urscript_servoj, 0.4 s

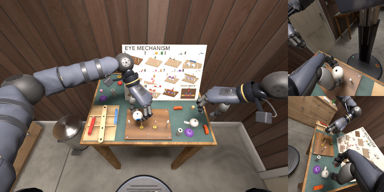R joints 57 84 -64 130 95 -51 -20, 389 -249 1033, 0 0 -100, 49 87 0, 24, tips 15 27 124, 23 66 126, 7 66 125, -10 40 66, -22 39 60. L joints 74 25 -86 90 115 -81 -58, 403 25 985, -22 15 -96, 56 83 0, 36, tips 15 -20 124, 24 -73 125, 6 -71 125, -10 -43 56, -22 -42 51. Torso joints 768. Base. Head 0 52. Camera 125 0 1473, 61 0 -79, 0 -100 0
servoj([0.9903, 1.4729, -1.1126, 2.2681, 1.6573, -0.8940, -0.3470]) # right
rq_move(192) # right
set_thumb([0.015, 0.027, 0.124]) # right
set_index([0.023, 0.066, 0.126]) # right
set_middle([0.007, 0.066, 0.125]) # right
set_ring([-0.010, 0.040, 0.066]) # right
set_little([-0.022, 0.039, 0.060]) # right
servoj([1.2989, 0.4356, -1.4979, 1.5722, 2.0077, -1.4132, -1.0177]) # left
rq_move(159) # left
set_thumb([0.015, -0.020, 0.124]) # left
set_index([0.024, -0.073, 0.125]) # left
set_middle([0.006, -0.071, 0.125]) # left
set_ring([-0.010, -0.043, 0.056]) # left
set_little([-0.022, -0.042, 0.051]) # left
set_torso([0.768])
set_base([0.000, 0.000, 0.0000])
set_head([0.0013, 0.9088])

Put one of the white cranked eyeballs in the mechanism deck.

servoj([0.9931, 1.4732, -1.1100, 2.2693, 1.6609, -0.8975, -0.3457]) # right
set_thumb([0.014, 0.027, 0.124]) # right
set_middle([0.007, 0.067, 0.125]) # right
set_little([-0.022, 0.039, 0.059]) # right
servoj([1.2977, 0.3399, -1.5253, 1.5127, 2.0073, -1.4964, -1.1474]) # left
rq_move(197) # left
set_thumb([0.016, -0.035, 0.121]) # left
set_index([0.023, -0.065, 0.124]) # left
set_middle([0.006, -0.064, 0.123]) # left
set_little([-0.021, -0.041, 0.051]) # left
set_torso([0.767])
set_base([0.000, 0.000, 0.0002])
set_head([0.0000, 0.9073])
